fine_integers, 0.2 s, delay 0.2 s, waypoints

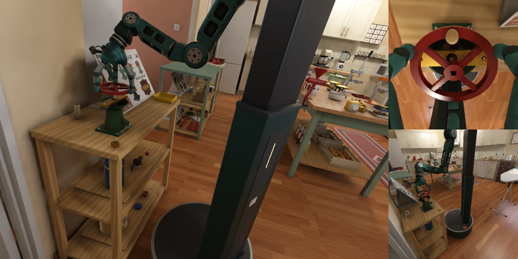R 385 293 185, 1 1 -100, 6 -100 0, 122, tips 0 -69 154, 61 35 153, -60 35 153. Base. Camera -400 632 438, 62 -66 -43, -67 -73 15
38499,29342,18499,-31349,-923,-176,12212,0,-6908,15409,6057,3497,15255,-5981,3453,15283,0,0,0

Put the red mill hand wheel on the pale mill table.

40761,22150,20273,-30665,-1032,-2287,10719,0,-4790,15498,2485,1471,15031,-2507,1426,15056,6,0,3
